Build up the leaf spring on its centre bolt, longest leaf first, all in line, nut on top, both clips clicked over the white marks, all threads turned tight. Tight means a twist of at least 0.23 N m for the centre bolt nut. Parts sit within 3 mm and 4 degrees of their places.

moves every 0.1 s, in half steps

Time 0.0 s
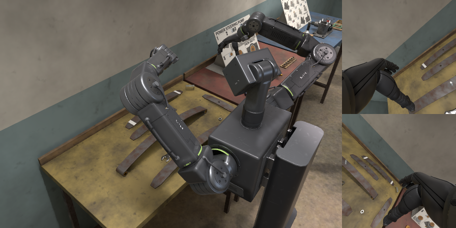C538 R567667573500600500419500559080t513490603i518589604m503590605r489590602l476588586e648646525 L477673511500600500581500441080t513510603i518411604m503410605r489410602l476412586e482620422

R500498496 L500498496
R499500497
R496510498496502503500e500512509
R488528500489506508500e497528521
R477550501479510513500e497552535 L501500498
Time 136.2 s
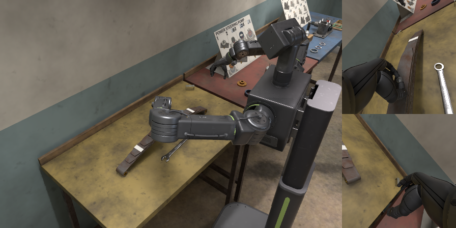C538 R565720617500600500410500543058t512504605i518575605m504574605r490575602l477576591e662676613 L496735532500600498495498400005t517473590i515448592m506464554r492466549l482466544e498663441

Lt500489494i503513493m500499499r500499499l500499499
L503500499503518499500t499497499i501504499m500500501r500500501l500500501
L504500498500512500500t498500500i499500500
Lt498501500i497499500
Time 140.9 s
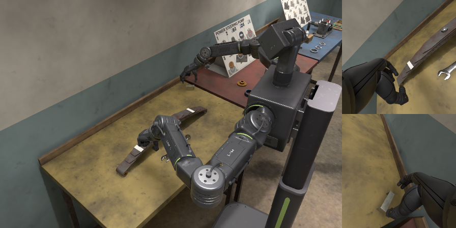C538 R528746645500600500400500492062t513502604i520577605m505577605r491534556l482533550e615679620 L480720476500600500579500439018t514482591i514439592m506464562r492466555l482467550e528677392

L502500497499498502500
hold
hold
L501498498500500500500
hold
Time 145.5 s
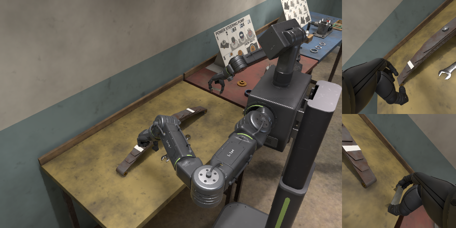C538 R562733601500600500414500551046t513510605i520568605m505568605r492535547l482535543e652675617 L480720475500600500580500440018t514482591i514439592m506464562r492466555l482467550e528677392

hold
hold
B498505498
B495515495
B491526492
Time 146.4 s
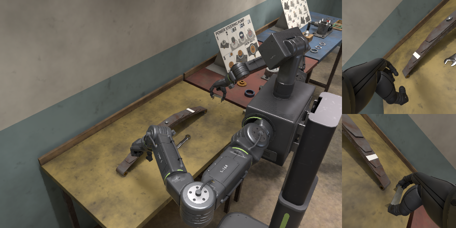C538 R562733582500600500416500555046t513510605i520568605m505568605r492535547l482535543e652675593 L474720460500600500577500436018t514482591i514439592m506464562r492466555l482467550e518678374

B480560480
B480562480
B480562480
B481560480
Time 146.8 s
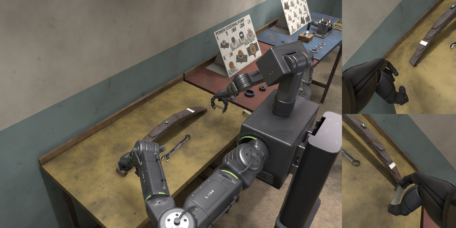C538 R561733557500600500420500560046t513510605i520568605m505568605r492535547l482535543e651675563 L465720441500600500573500431018t514482591i514439592m506464562r492466555l482467550e504678353

B482556482
B484550484
B486543486
B488534489
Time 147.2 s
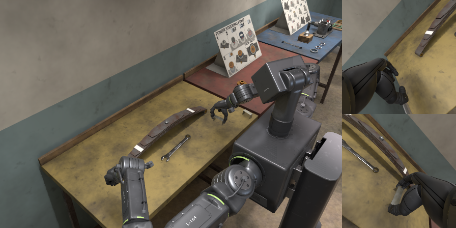C538 R558733537501600500423500564046t513510605i520568605m505568605r492535547l482535543e649675539 L456721426500600500569500428018t514482591i514439592m506464562r492466555l482467550e491677336

B491524492
B495514495
hold
hold
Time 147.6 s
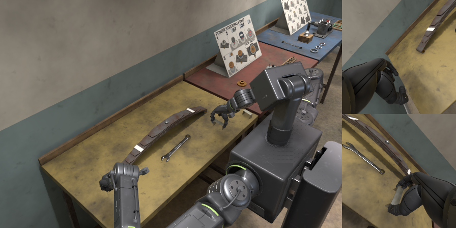C538 R557733530501600500424500565046t513510605i520568605m505568605r492535547l482535543e649675530 L454720421500600500568500426018t514482591i514439592m506464562r492466555l482467550e487677330

hold
hold
hold
hold
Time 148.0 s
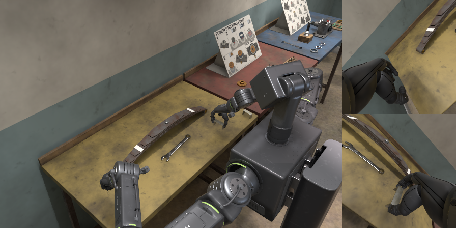C538 R558733531500600500424500565046t513510605i520568605m505568605r492535547l482535543e649675531 L454720421500600500568500426018t514482591i514439592m506464562r492466555l482467550e487678330

Rt501528494m500486497r499501500
hold
hold
hold
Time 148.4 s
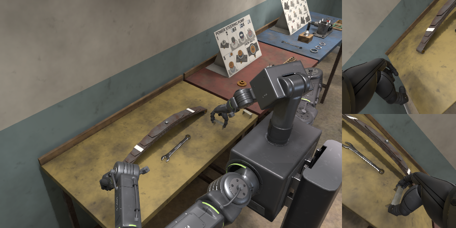C538 R558733531501600500424500565046t512510605i520568605m506568605r491536547l482535543e649675531 L454720421500600500568500426018t514482591i514439592m506464562r492466555l482467550e487678330

hold
R483496519
R464492543
R445490568
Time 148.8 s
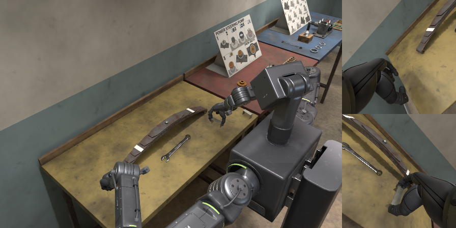C538 R555733534501600500424501565046t512510605i520568605m506568605r491536547l482535543e646674532 L454720421500600500568500427018t514482591i514439592m506464562r492466555l482467550e487678330

R433488580
R429486585
R426486586e427476523
R425492588e421478521
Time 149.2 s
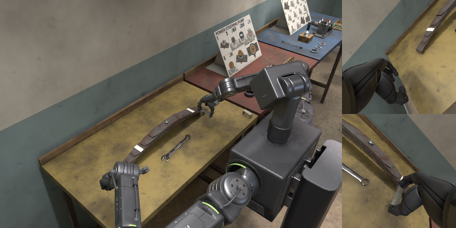C538 R543731548501600499424501565046t512510605i520568605m506568605r491536547l482535543e635671536 L454720422500600500568500427018t514482591i514439592m506464562r492466555l482467550e487678330

R428500587e420486518
R436508577e426494514
R449514563e437498510
R468512539t503528494
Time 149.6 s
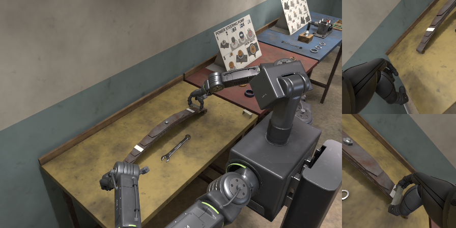C538 R532732562501600499424502565046t512510605i520568605m506568605r491536547l482535543e623669539 L454720421500600500568500427018t514482591i514439592m506464562r492466555l482467550e487678330

hold
hold
R502498501
hold
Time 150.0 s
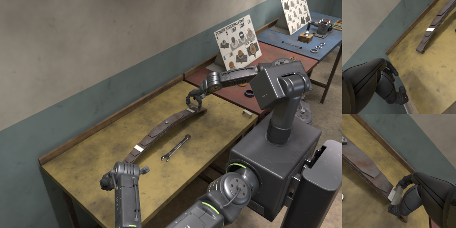C538 R530733564501600500424501565046t513510605i520568605m506568605r491536547l482535543e620669539 L454720421500600500568500426018t514482591i514439592m506464562r492466555l482467550e487678330

hold
R489504511
R481508520501498503500
R478514521
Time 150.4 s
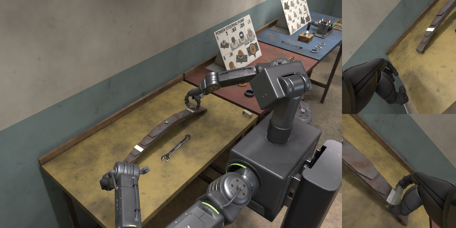C538 R528734566500600500424500565046t513510605i520568605m506568605r491536547l482535543e618669539 L454720421500600500568500427018t514482591i514439592m506464562r492466555l482467550e487678330

R485518515
R492520509
R498522504
hold
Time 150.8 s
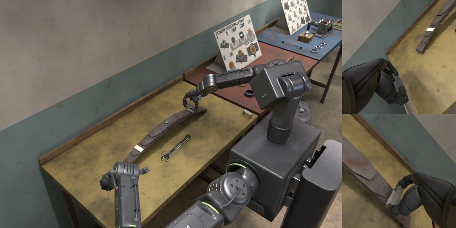C538 R526738568500600500424500565046t513510605i520568605m506568605r491536547l482535543e615671540 L454720421500600500568500426018t514482591i514439592m506464562r492466555l482467550e487678330

hold
R501502498
hold
hold
hold
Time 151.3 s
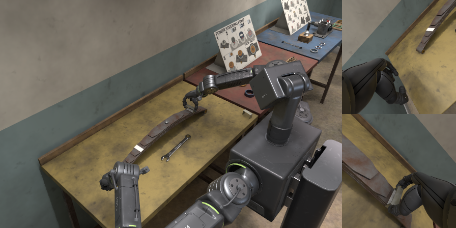C538 R526738568500600500424499565046t513510605i520568605m506568605r491536547l482535543e615671540 L454720421500600500568500426018t514482591i514439592m506464562r492466555l482467550e487678330

R503508499t504531493i498483497
R503520499501500498500t504531492m500485496
R503526499
R503526499
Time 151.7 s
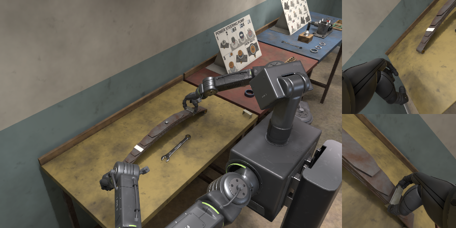C538 R526742568500600500424500565045t514510605i520568605m506568605r491536547l482535543e614673540 L454720421500600500568500426018t514482591i514439592m506464562r492466555l482467550e487678330

R503526499t502531492
R503526499
hold
R503520499
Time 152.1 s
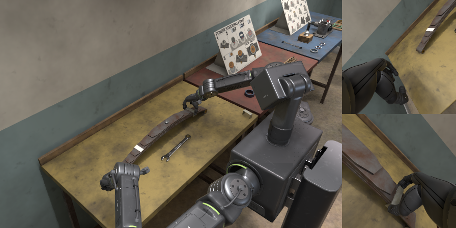C538 R526743568500600501424499565045t514509604i520568605m506568605r491536547l482535543e614674540 L454720421500600500568500426018t514482591i514439592m506464562r492466555l482467550e487677330

R503518499498500499500
R503518499
hold
hold
R503504499
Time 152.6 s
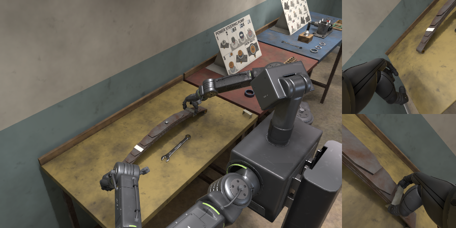C538 R526743568500600500424500565045t513509604i519567605m506567605r491536547l482535543e614674540 L454720421500600500568500426018t514482591i514439592m506464562r492466555l482467550e487677331

R503492499
R503490499
hold
Rt501532492i499484497m499486496
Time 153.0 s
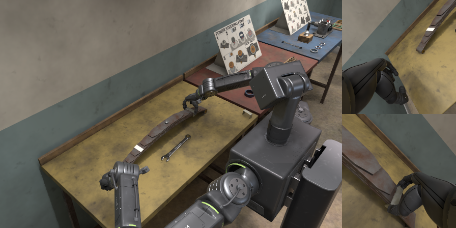C538 R526743568500600500424500565046t514509604i520567605m506567605r491536547l482535543e614674540 L454720422500600500568500427018t514482591i514439592m506464562r492466555l482467550e487678330

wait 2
R501496498t501529494i499486498m499487497
R501498498t500513499i500494500m500494499
Rt500499500i500501500m501500500
Ri500501500m500501500
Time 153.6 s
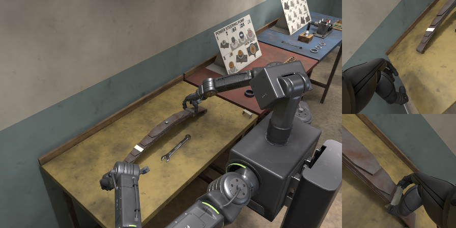C538 R526743568500600500424500565049t513507604i520569605m506568605r491536547l482535543e614674540 L454720421500600500568500427018t514482591i514439592m506464562r492466555l482467550e487678330

Rt500499500i500502500m500502500
R503496499t500499500i500502500m500502500
R503482499t500497500i500504500m500504500
R503466499t500492500i500509500m500509500r500498502l501498502e503482499
R503454499r500499502l500499502e503478499
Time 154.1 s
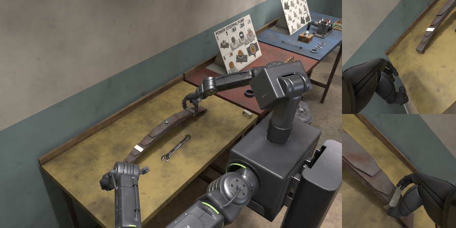C538 R526740568500600500424500565058t513503605i520574606m506574605r491536548l482535544e615672540 L454720421500600500568500426018t514482591i514439592m506464562r492466555l482467550e487678330

R503454499t499496500r500499505l500499504e505476498
R501466498i500501500
R501480498
Rt500501500r500500502l500500501
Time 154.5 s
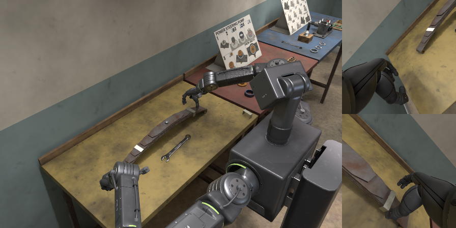C538 R526735568500600500424500565067t513499604i520579606m506579605r491535552l482534547e616669540 L454720421500600500568500426018t514482591i514439592m506464562r492466555l482467550e487678330

Rl500500501
Rr500500502l500500501
Rl501500501
R517498501t500502500m500499500r500499502l501499502
R545496506500502500500t500509501i500497500m500496500r500499500l501499501
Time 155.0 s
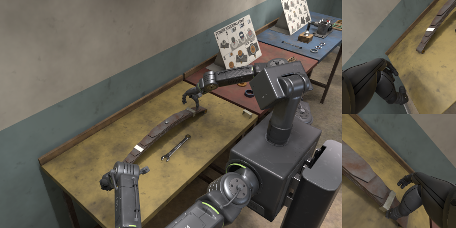C538 R527734568500600500424500565066t513500605i520579606m506579605r491534555l482533549e616669540 L454720421500600500568500426018t514482591i514439592m506464562r492466555l482467550e487678330

R578498512500506500500t500502500i499500500m500499500r500499501
R604500516500508500500t500508500i500496500m500495500r500500499l500500499
R618506520500508500500t500497500i500500499m500501500r501500500l500500501
R622514520500508500500t500496500i501500500l500500501
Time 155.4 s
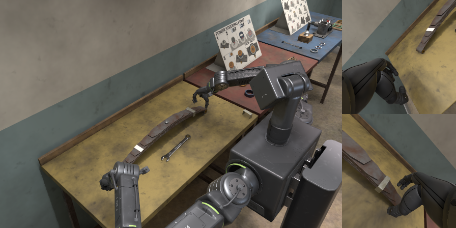C538 R542734570500600501426500567056t513507605i520576605m506575605r492534555l482533549e630671538 L454720421500600500568500426018t514482591i514439592m506464562r492466555l482467550e487678330

R622520520500508500500i500502500r500500501
R622522520498508499500
R624524520498510499500
R624524520498510499500
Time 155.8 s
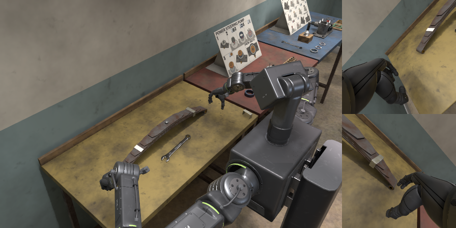C538 R562738574500600500430500571063t513502605i520577605m506577605r492534556l482533550e647675531 L454720421500600500568500426018t514482591i514439592m506464562r492466555l482467550e487678330

R624524520500510500500
R623524518500508500500
R621522517500508500500
R622524520501508498500
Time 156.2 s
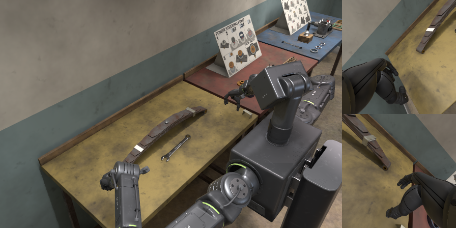C538 R583742577499600500433500575063t513502605i520577605m506577605r492534556l482533550e661679522 L454720421500600500568500426018t514482591i514439592m506464562r492466555l482467550e487678330

R618522520501508498500e553522447
R608520518501508498500
R582516511500506500500
R548510505
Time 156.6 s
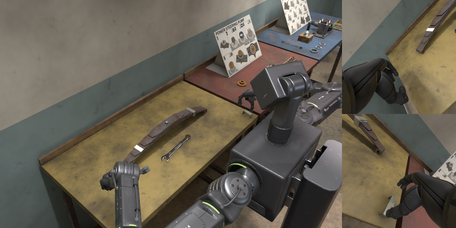C538 R601746581500600500437500577063t513502605i520577605m506577605r492534556l482533550e669682514 L454720422500600500568500426018t514482591i514439592m506464562r492466555l482467550e487677330

hold
hold
R503498499
hold
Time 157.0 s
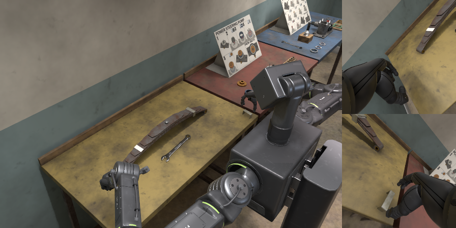C538 R604746581500600500437500578063t513502605i520577605m506577605r492534556l482533550e670682513 L454720422500600500568500426018t514482591i514439592m506464562r492466555l482467550e487677330

hold
R499518493t500501500i500499500m500499500
R496536489t500502500i500498500m500498500r500500499l500500499
R495546491t500510500i500494500m500494499r500500498l500500498
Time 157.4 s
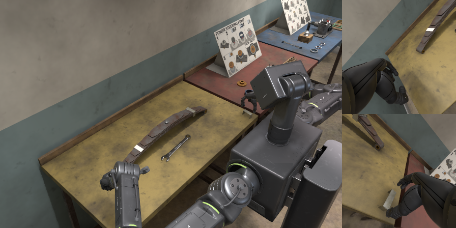C538 R604749580500600500437500578061t513502605i520577605m506576605r492534556l482533550e670682513 L454720421500600500568500426018t514482591i514439592m506464562r492466555l482467550e487677330

R498542495t500502500i500497500m500497500r500500499l501500500
R500530496t500502499i500495500m500495500r500500501
R502518496t500497500i500495500m500495501l500500501
Rm500495500
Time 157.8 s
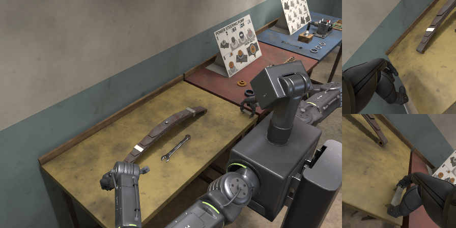C538 R603755580500600500437500578052t513506605i520572605m506571605r492534555l482533550e668682515 L454720422500600500568500426018t514482591i514439592m506464562r492466555l482467550e487677330

Rt500498500i500495500m500495500
Ri500495500m500495500
Rt500498500i500495500m500495500
Rt500499500i500495500m499500500
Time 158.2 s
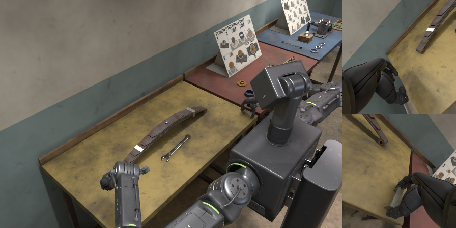C538 R603755580500600500437500578050t513503605i520565605m506565605r492534556l482533550e668682515 L454720422500600500568500426018t514482591i514439592m506464562r492466555l482467550e487677330

Rt500509500i500498499m500498499r500500499
Rt501522499i499494499m500493498r500500498l501500498
Rt502531496i499489498m500488497r500500497
Ri499487498m499487496l501500498
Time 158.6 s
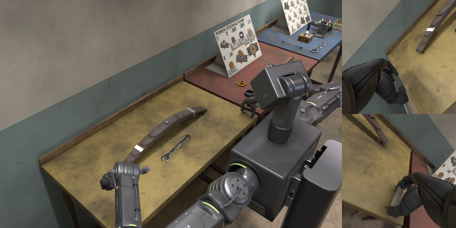C538 R603755580500600500437500578046t513506605i520565605m505565605r492534553l482533549e668682515 L454720422500600500568500426018t514482591i514439592m506464562r492466555l482467550e487677330

Rt502528495i499485497m499485496r500500498l501500498
Rr500500498l501500498
Rr500500498l500500498
R493486495500498500500r500500498l500500498
R482468486
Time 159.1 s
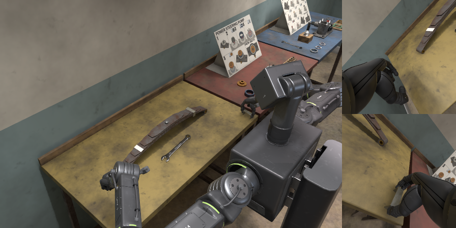C538 R603755580500600500437500578046t513506605i520565605m505564605r492533551l482533546e668682515 L454720422500600500568500426018t514482591i514439592m506464562r492466555l482467550e487677330

R458454471500498500500r500500498l500500498
R430450450500498500500
R408456437500496500500
R394462428r500501499l500501499
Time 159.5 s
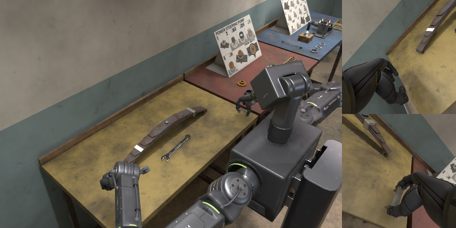C538 R595748575500600500436500577046t513506605i520564605m505564605r492533549l482533544e668681516 L454720421500600500568500427018t514482591i514439592m506464562r492466555l482467550e487677330

R390466427500496500500
R391466425500496500500
R391468425499494502500
R391470425t501528495r500501499l500501499
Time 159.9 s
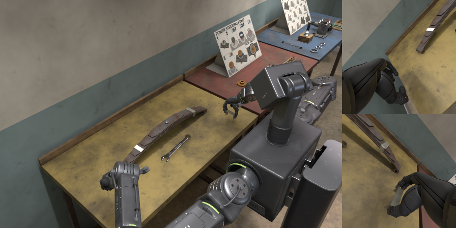C538 R576743562501600500434500576046t513506605i520564605m505564605r492534548l482534543e660679523 L454720422500600500568500427018t514482591i514439592m506464562r492466555l482467550e487677330

R389470424499494502500
R389470424e405474553
R391470425500494500500e396468551
R391468425r499501499
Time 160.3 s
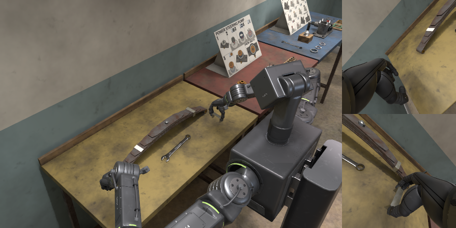C538 R557738550500600500432500574046t513506604i520564605m505564605r492535547l482535543e644675533 L454720422500600500568500427018t514482591i514439592m506464562r492466555l482467550e487677330

R391468425500496500500
R391468425499496502500
R391470425499494502500
R391470425e364472512
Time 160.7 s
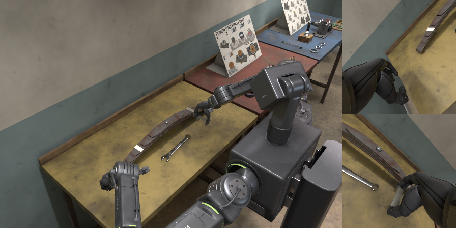C538 R536732536500600500430500572046t513506604i520564605m505564605r491536547l482535543e624670539 L454720421500600500568500427018t514482591i514439592m506464562r492466555l482467550e487678330

R391470425500494500500e362470502
R391470423e366472493
R391470425499494502500e369476481
R391472425e373478472
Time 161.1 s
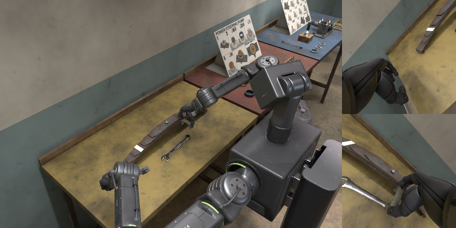C538 R516727524501600500428501570046t513506604i520564605m505564605r491536547l482535543e601665538 L454721421500600500568500427018t514482591i514439592m506464562r492466555l482467550e487677330

R391476425501494503500e372464458
R391484423e373470450
R391494425502496501500e377486443
R389502424499496502500e383504439
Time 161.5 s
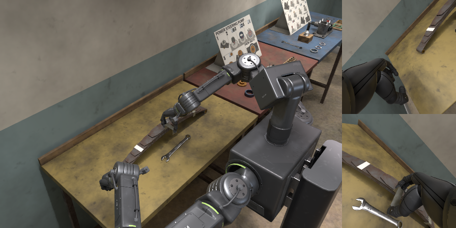C538 R497724511501600500427500568046t513506604i520564605m505564605r491536547l482535543e579660531 L454720421500600500568500427018t514482591i514439592m506464562r492466555l482467550e487678330

R390514427499494502500e390520436
R394526428e394530428
R402536434501496503500e408540430
R416542442501496503500e419540430
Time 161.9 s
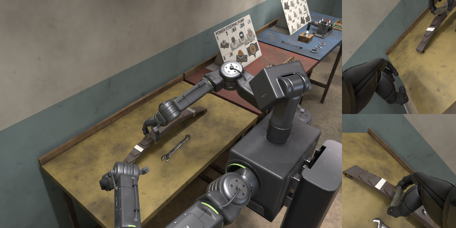C538 R478728499501600500425501566046t513506604i520564605m505564605r491536547l482535543e560664519 L454721421500600500568500427018t514482591i514439592m506464562r492466555l482467550e487678330

R440536457e444536448
R468522478
hold
hold
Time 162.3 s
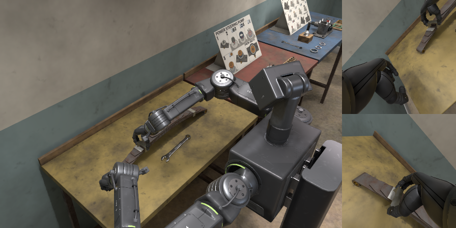C538 R470733493501600500424500565046t513506604i520564605m505564605r491536547l482535543e553668512 L454721421500600500568500427018t514482591i514439592m506464562r492466555l482467550e487677330

hold
hold
hold
hold
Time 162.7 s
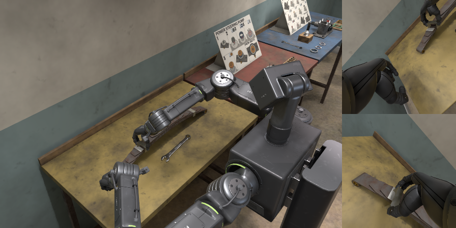C538 R470733493500600500424500565046t513506604i520564605m505564605r491536547l482535543e553668512 L454721421500600500568500426018t514482591i514439592m506464562r492466555l482467550e487678330

R504500502
hold
hold
hold
R490502513
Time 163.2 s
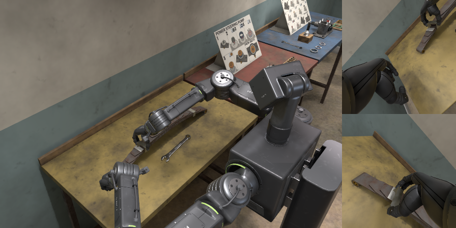C538 R470733493500600500424500565046t513506604i520564605m505564605r491536547l482535543e553668512 L454720421500600500568500426018t514482591i514439592m506464562r492466555l482467550e487678330

R479506524
R476512527
R479516524
R487520514
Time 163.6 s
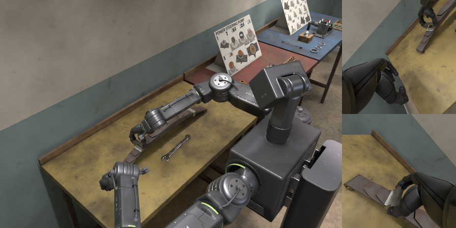C538 R466735497500600500424500565046t513506604i520564605m505564605r491536547l482535543e552671511 L454721421500600500568500427018t514482591i514439592m506464562r492466555l482467550e487677330

R497522507
R502516501
hold
hold
